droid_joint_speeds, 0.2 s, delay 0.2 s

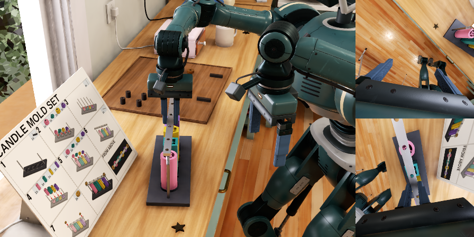R joints 106 7 -96 72 -74 91 -9, 498 14 168, 0 0 -100, 96 -29 0, 17. L joints 149 63 -124 105 -61 104 -143, 380 336 284, 0 0 -100, 0 -100 0, 110. Torso joints 369. Base. Camera 733 1017 786, -21 -83 -51, -97 24 0

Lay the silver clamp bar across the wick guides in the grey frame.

[-0.03, 0.03, -0.02, 0.02, -0.02, -0.03, -0.02, 0.94, 0.00, 0.00, 0.00, 0.00, 0.00, 0.00, 0.00, 0.00, 0.000, 0.000, 0.000, 0.00]
